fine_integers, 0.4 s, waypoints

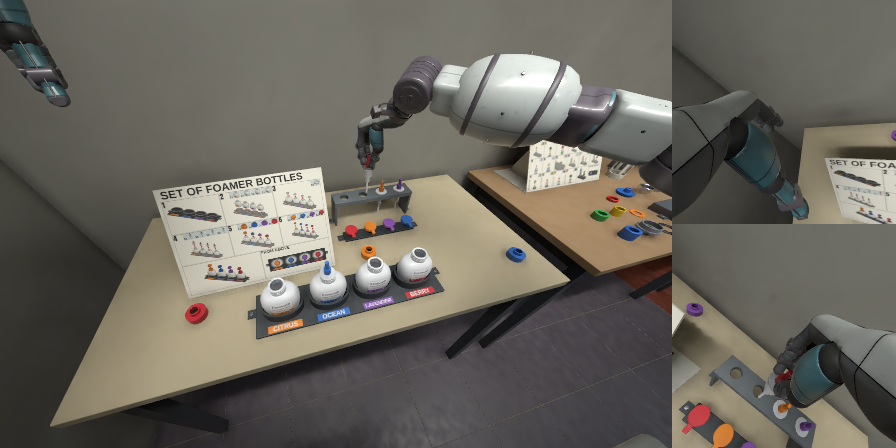R 808 -279 246, 0 0 -100, 98 20 0, 8, tips 22 43 153, 34 71 154, 9 71 154. L 700 301 501, -2 0 -100, -85 -52 1, 119, tips 21 14 152, 30 -130 154, 6 -130 154. Base. Head -14 44. Camera 214 -20 582, 70 -18 -69, -25 -97 0
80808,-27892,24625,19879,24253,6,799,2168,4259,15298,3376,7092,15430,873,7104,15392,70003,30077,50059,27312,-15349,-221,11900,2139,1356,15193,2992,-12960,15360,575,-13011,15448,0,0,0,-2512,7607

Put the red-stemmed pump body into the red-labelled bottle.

66741,-30622,26482,15309,27381,-21,0,2267,5009,15101,3288,6675,15291,851,6845,15294,69966,29983,50159,27321,-15357,-210,11900,2136,1352,15193,2991,-12958,15360,575,-13009,15449,4,1,1,-2507,7606
